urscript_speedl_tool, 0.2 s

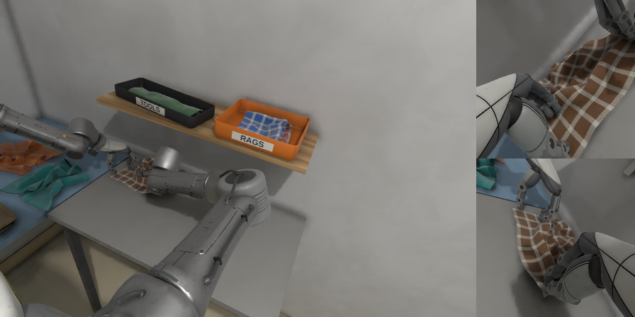R -208 700 766, -1 100 2, -37 -2 93, 0, tips 17 44 134, 25 55 136, 6 56 137, -11 51 132. L -383 723 878, 4 100 1, -77 4 -64, 48, tips 13 -19 134, 25 -82 135, 7 -83 135, -12 -83 131. Base. Camera 752, 7 57 82, 99 -13 0

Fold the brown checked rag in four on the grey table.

speedl(in_tool([0.000, 0.000, 0.000, 0.00, 0.00, 0.00]), a=5) # right
rq_move(255) # right
set_thumb([0.000, 0.000, 0.000]) # right
set_index([0.000, 0.000, 0.000]) # right
set_middle([0.000, 0.000, 0.000]) # right
set_ring([0.000, 0.000, 0.000]) # right
speedl(in_tool([0.000, -0.001, 0.043, 0.00, 0.00, 0.00]), a=5) # left
rq_move(137) # left
set_thumb([0.000, 0.000, 0.000]) # left
set_index([0.000, 0.000, 0.000]) # left
set_middle([0.000, 0.000, 0.000]) # left
set_ring([0.000, 0.000, 0.000]) # left
set_base([0.000, 0.000, 0.00])
